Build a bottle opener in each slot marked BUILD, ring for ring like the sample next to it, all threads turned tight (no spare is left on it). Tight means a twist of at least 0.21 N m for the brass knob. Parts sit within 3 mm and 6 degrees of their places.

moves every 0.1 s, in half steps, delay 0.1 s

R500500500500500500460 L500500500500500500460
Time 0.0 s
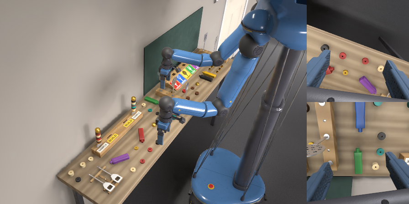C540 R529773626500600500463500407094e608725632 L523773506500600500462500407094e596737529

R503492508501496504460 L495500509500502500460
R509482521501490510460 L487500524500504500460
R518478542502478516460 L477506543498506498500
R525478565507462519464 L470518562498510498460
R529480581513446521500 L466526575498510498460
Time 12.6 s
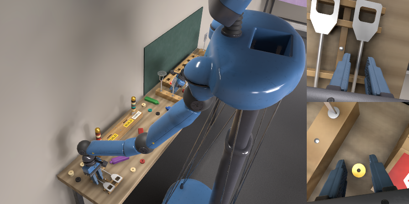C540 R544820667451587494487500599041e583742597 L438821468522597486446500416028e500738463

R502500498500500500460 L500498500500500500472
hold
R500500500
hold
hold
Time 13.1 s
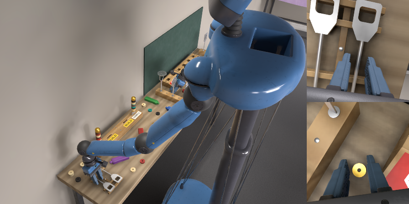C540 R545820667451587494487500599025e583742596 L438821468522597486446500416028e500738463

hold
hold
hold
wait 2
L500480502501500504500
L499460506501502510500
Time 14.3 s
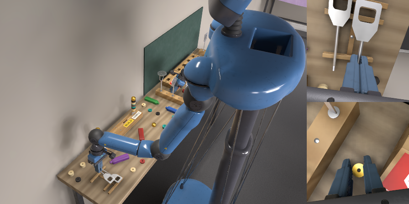C540 R544820667451587494487500599022e583742597 L439804476493599489446487417005e518747462

L517440586506504548500
L520448594508504543500
L521454596511504541500
L521458598515502540500
L523464602519502538500
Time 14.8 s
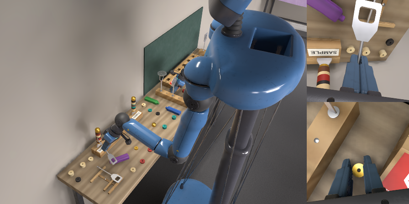C540 R544820667451587494487500599022e583742597 L445788503448586498455471416005e540752460

L526472606523504535500
L528476605525504533500
L530480607526506531500
L528486607530508528500
L528490609531510524500
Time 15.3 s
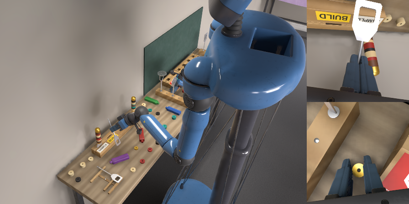C540 R545820667451587494487500599022e583742597 L452782530426566516460476412005e545752459

L528492609531512520500
L526494607528514514500
L523498602526514511500
L518500592521512507500
L515504583517510504500
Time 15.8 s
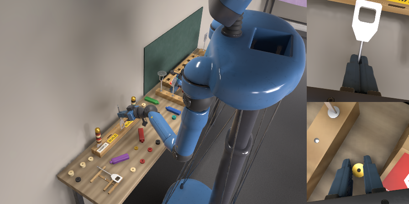C540 R545820667451587494487500599022e583742597 L459781559421546540452494412005e544752464

L509508571510510501500
L506512562506508499500
L502516548
L501518536502504500500
L497518523
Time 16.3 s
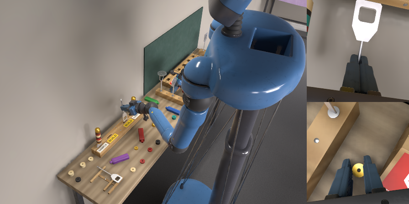C540 R545820667451587494487500599022e583742597 L461784576423542548447500415005e539750475

L495516511500500498500
L496510503498500498500
hold
L500500498500500500500
hold
hold
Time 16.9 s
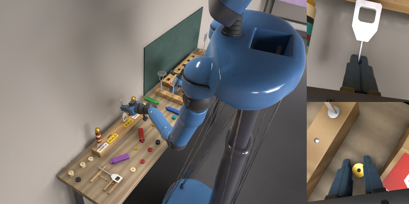C540 R545820667451587494487500599022e583742597 L461787579424543549446500416005e538749478

hold
L502508500
L502514500
L500512500
L498508502
L494504503
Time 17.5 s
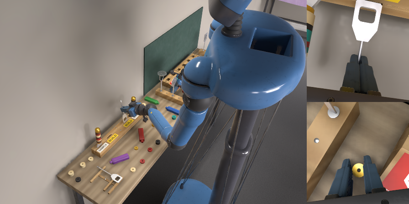C540 R545820667451587494487500599022e583742597 L461790579424543549446500416005e538749479

L494502503
L496502503502500502500
L500502500505500505500
L504502497505500509500
L505502495505500509500
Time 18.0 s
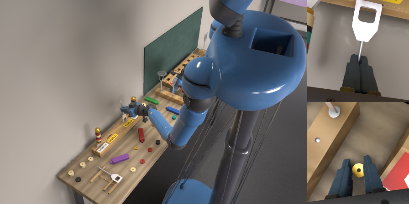C540 R545820667451587494487500599022e583742597 L461790579423541550446500416005e537748479

L505502495507500509500
L507500495507500509500
L507500495505500509500
L509502495505500507500
L509502495505500507500
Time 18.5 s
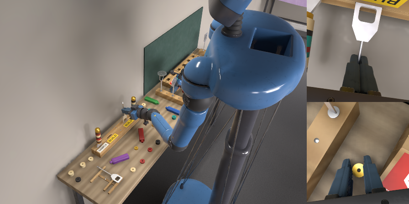C540 R544820667451587494487500599022e583742597 L462790578420531551446500416005e539749477

L507502495505500507500
L506500497
L504500497500500502500
L502500500
hold
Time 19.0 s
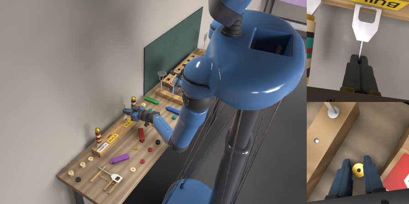C540 R544820667451587494487500599022e583742597 L464791577419526552446500416005e540750476

hold
L502508500
L502516500
L500520498
L500518500
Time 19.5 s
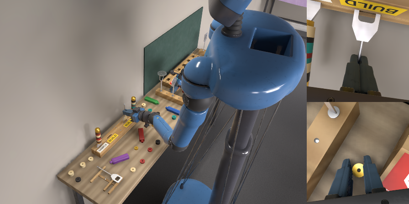C540 R544820667451587494487500599022e583742597 L464794577419526552446500416005e539749477

L500516500
L502514500500500500524
L502508500
hold
hold
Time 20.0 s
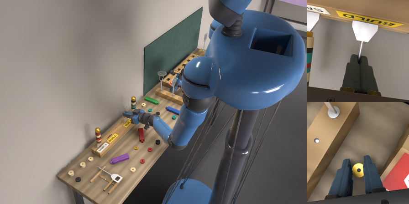C540 R545820667451587494487500599022e583742597 L464797577419525552446500416005e539749479

hold
hold
hold
hold
hold
hold
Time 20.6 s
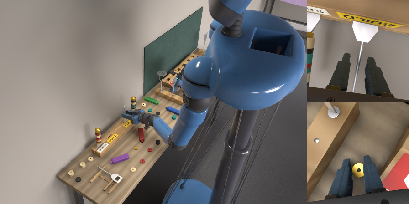C540 R545820667451587494487500599022e583742597 L464797577419526552446500416029e539749479

R500496500 L501498496
R502478500502498502500 L512496484
R506456499504496501500 L522494471
R517436508511484505500 L519492443496494501500
R528420516517468508500 L509494416488486500500
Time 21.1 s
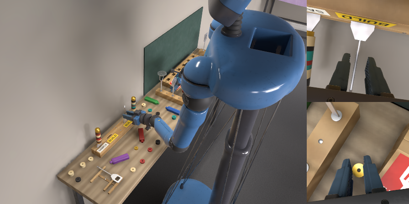C540 R545814668450587495484497599022e585744594 L467796572418526552446499416029e542751471

R528408516520450512500 L493498400477478497500
R522404513522438513500 L478502396471470494500
R501400506528430512500 L469504399464468487500
R481398496534428512500 L465506406461468479500
R471400482545430508500 L466508412462472473500
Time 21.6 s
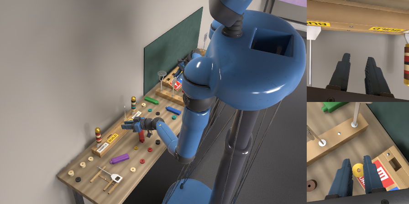C540 R551790671446583487443475578022e586741599 L464796548412540526464482408029e546752461

R472408467555434505500 L467508418463476466500
R471424451563438500500 L469506421467478462500
R470440441566440495500 L472504425472482457500
R467458434565440491500 L472506427476488453500
R463470432563438488500 L471506431479492450500
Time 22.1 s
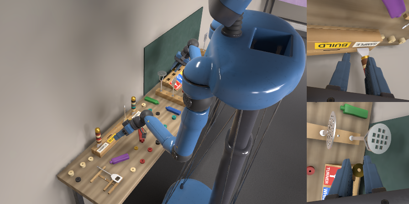C540 R542766659451587503413451501022e583748583 L455798523432573489473462412029e540752465

R457484431561432486500 L473506431483496448500
R452494430559424486500 L475506431489498447500
R450500430555418489500 L475506431493502446500
R451504432551416491500 L475506433497504446500
R449506436551416491500 L477508434501502447500
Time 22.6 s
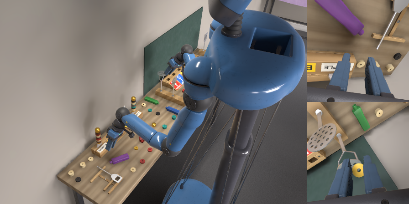C540 R531763642453586519432479430022e584752566 L448800506471593479457468416029e529749470

R447508438551416491500 L480510438502502451500
R447506434553416491500 L483508446502502457500
R447504432555416491500 L486508455503500463500
R444502431555416489500 L489510463502498469500
R440502429555416487500 L492510471499498476500
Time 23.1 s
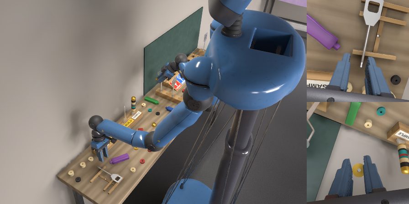C540 R516765623445581521505528404022e590753553 L443803490514597482446492416029e509742471

R436500428554416485500 L497512478498500482500
R436500430552416481500 L500512488498500488500
R435502432552416481500 L501508494
R435506434552416481500
R437506436552418479500
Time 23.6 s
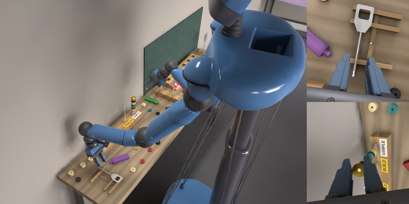C540 R496766602443581516576559472022e590753554 L442806485529594481446500416029e500737471

R439506437552418479500
R444508439550420481500
R448510442548426484500
R451510450542434484500
R456510453538440485500
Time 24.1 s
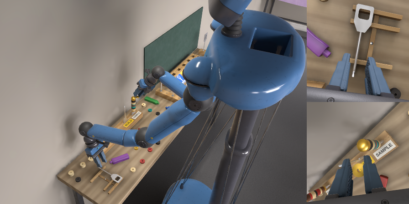C540 R482768587447584515577540550022e582752556 L442806485529594481446500416029e500737471

R458510459533450488500
R461512465525460491500
R466514474517472492500
R474514483511482494500
R481514492506490497500
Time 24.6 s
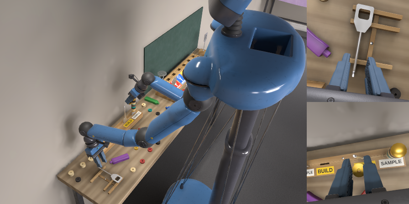C540 R470772576451585516548511587022e572751557 L442806485529594481446500416029e500737471

R488512500502496498500
hold
hold
hold
hold
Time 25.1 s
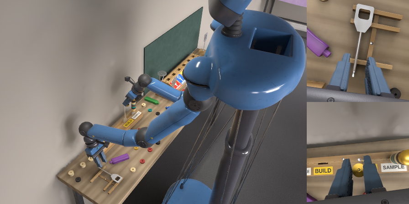C540 R467774575451586516545509589022e571751557 L442806485529594481446500416029e500737471

R493500505 L508518497
R483502510 L513538492
R481502511 L517548490
R485502508 L517550490
R490504503500498502500 L517544490
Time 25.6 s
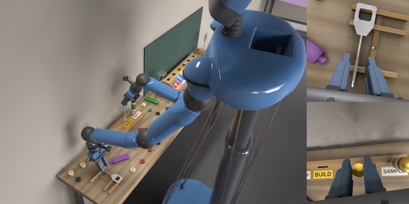C540 R464775577451586516545509589022e567750557 L445816483529594481446500416029e501738470

R496506501 L513534492
R500510500 L507518495
R502514502
R502516502 L500500500
R502516502
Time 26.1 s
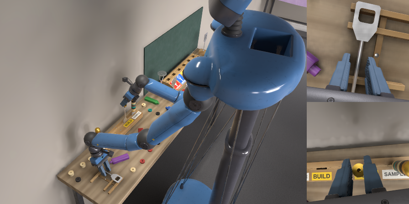C540 R463778578451585516544509589022e568750557 L447820482529594481446500416029e502738470

R502516502
R500514502
R500508500
hold
R502500500
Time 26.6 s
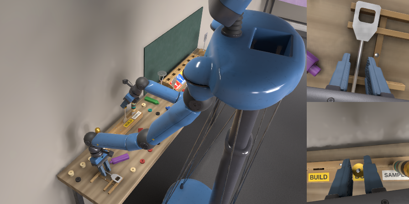C540 R463781578451585516545509589022e569750557 L447821482529594481446500416029e502738470

L500500500500500500471
hold
hold
hold
hold
hold
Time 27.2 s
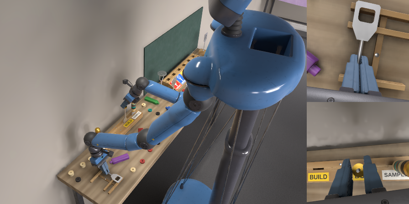C540 R463781578451586516544509589022e569750557 L447821482529594481446500416005e501738470

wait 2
R498504498503500496500
R497512496509500493500
R499528496511500492500
R500544498509500495500
R498556498
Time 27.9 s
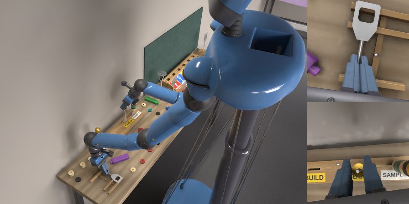C540 R463785578454587520545503589022e568750557 L447821482529594481446500416005e502738470

R500562500
R500558500500500500500
R500546500
R502532500
R502522500500500500519
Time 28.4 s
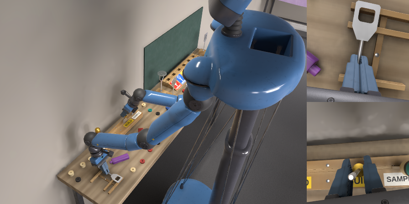C540 R463800577455587522545500589022e568750556 L447821482529594481446500416005e501738470

hold
R500502500
hold
hold
hold
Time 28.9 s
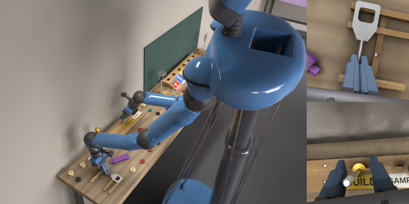C540 R463803577455587522545500589041e568750556 L447821482529594481446500416005e501738470

R504496497 L500496500
R515484494 L500478502503500504500
R529474490 L499460504503500508500
R547466492501504504500 L497450508507502519500
R562464498503508506500 L498444512508502533500
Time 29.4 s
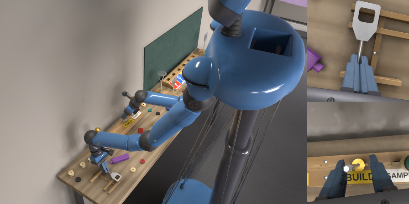C540 R466800576455587522545500589041e572751556 L446816482526595483446499416005e505740468

R573468517503512506500 L498440518511500541500
R580480542501516504500 L497436527514500549500
R579492566501518504500 L497432539517502552500
R569500582501518504500 L497430551519504552500
R553504594500518502500 L494434563521504552500
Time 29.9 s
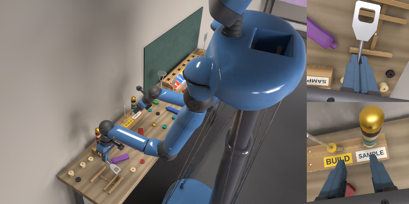C540 R486793584454584529555501583041e591753554 L446799489485599495448488416005e528750463

R534508602500520500500 L494440575523504551500
R518514605499522496500 L493450586529504549500
R504516604499522494500 L492462596532504546500
R494520596499520496500 L493472602534506542500
R491528582499520496500 L491480604535508538500
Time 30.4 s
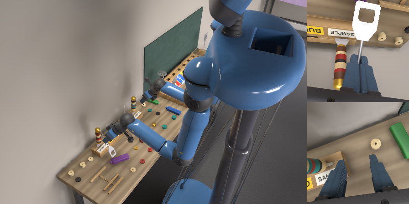C540 R494796612461585536570502571041e588753555 L444784510442579518452484414005e544752457

R489532566499518496500 L493490600534508530500
R488530548499512496500 L492496590529510522500
R492526531500506498500 L490502578522510515500
R496522515500504498500 L489510566515508508500
R499516504 L489516552510504503500
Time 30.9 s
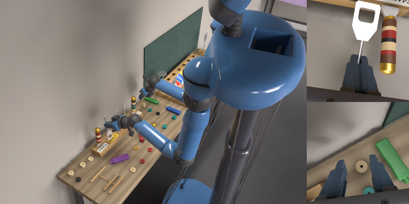C540 R492804628469586540579500561041e578752562 L442781536427554542448496415005e545752458

L488520534506502501500
R500500500 L491520521
L495518511
L497512504
hold
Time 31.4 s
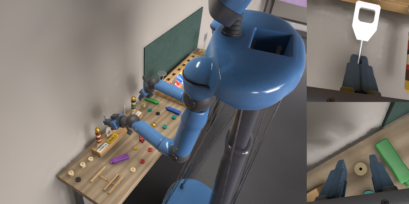C540 R492806629470587540580500560041e577751562 L439786545427550546446500416005e540752463

hold
hold
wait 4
R502518500 L502506498500502500500
R502538500 L502514498
R502546500 L500514498
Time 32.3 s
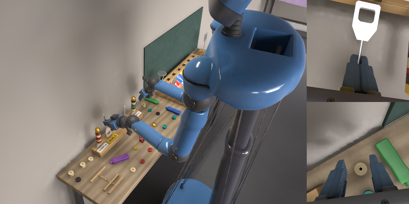C540 R492809629470587540580500561041e576751563 L439788545427550547446500416005e540752463

R500546498 L496508503
R500542498 L495502505
R500534500 L495500505502500500500
R500518500 L498500502504500501500
L500500500505500505500
